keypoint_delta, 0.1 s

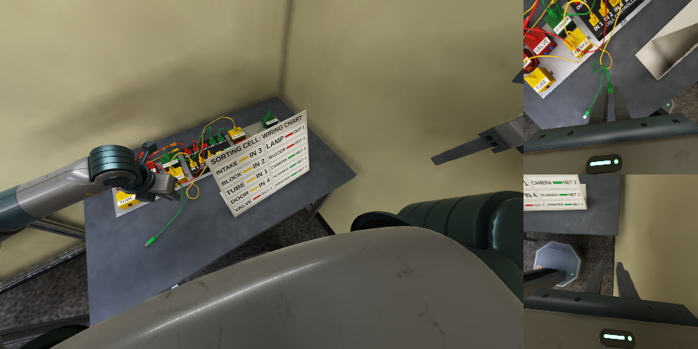R 493 378 286, -10 97 23, 92 0 40, 28. L -301 549 246, 0 98 18, 100 1 -2, 13. Base. Head -19 58. Camera 1525, 0 85 52, 100 0 0

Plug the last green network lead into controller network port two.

R500500500 L500502508507496514521496524
